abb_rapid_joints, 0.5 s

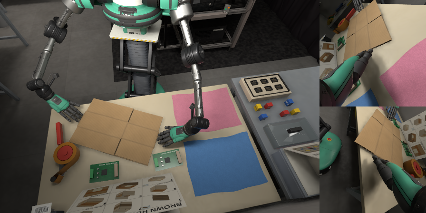R joints 25 45 -26 76 74 -73 -69, 463 -329 809, -5 -17 -99, 32 93 -17, 27, tips 56 104 74, 26 140 101, 4 151 104, -18 145 97, -40 120 89. L joints 48 27 -26 37 67 -80 -93, 541 320 805, -3 14 -99, -16 98 14, 29, tips 56 -104 74, 27 -144 97, 4 -152 103, -18 -145 98, -39 -121 88. Torso joints 340. Base. Camera 898 269 1711, -51 -7 -86, -14 99 0
T_ROB_R: MoveAbsJ [24.5,44.7,-25.6,75.8,74.1,-72.5,-69.0], vmax, fine, tool0;
T_ROB_R: g_MoveTo 26.9;
T_ROB_R: Set_thumb [56.1,103.8,74.4];
T_ROB_R: Set_index [26.3,140.5,100.8];
T_ROB_R: Set_middle [3.9,150.8,104.5];
T_ROB_R: Set_ring [-17.6,145.2,97.1];
T_ROB_R: Set_little [-39.5,120.2,88.7];
T_ROB_L: MoveAbsJ [48.2,26.6,-25.6,37.2,66.5,-79.9,-93.1], vmax, fine, tool0;
T_ROB_L: g_MoveTo 28.9;
T_ROB_L: Set_thumb [55.8,-104.1,74.1];
T_ROB_L: Set_index [27.0,-143.6,96.9];
T_ROB_L: Set_middle [4.3,-152.4,103.2];
T_ROB_L: Set_ring [-17.7,-144.8,97.6];
T_ROB_L: Set_little [-39.4,-120.7,88.1];
Set_torso [340.3];
Set_base [0.0,0.0,0.0];

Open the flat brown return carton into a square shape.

T_ROB_R: MoveAbsJ [24.9,44.2,-26.2,76.6,73.4,-72.7,-67.8], vmax, fine, tool0;
T_ROB_R: g_MoveTo 30.0;
T_ROB_R: Set_thumb [56.1,104.1,74.6];
T_ROB_R: Set_index [27.1,143.5,96.7];
T_ROB_R: Set_middle [5.6,156.5,97.6];
T_ROB_R: Set_little [-40.2,122.6,85.3];
T_ROB_L: MoveAbsJ [48.4,26.3,-25.9,36.7,66.2,-79.8,-93.1], vmax, fine, tool0;
T_ROB_L: g_MoveTo 28.5;
T_ROB_L: Set_thumb [55.3,-103.4,74.3];
T_ROB_L: Set_index [26.8,-143.4,97.3];
T_ROB_L: Set_middle [4.1,-151.4,103.5];
T_ROB_L: Set_ring [-17.3,-144.2,97.9];
T_ROB_L: Set_little [-39.9,-122.7,85.3];
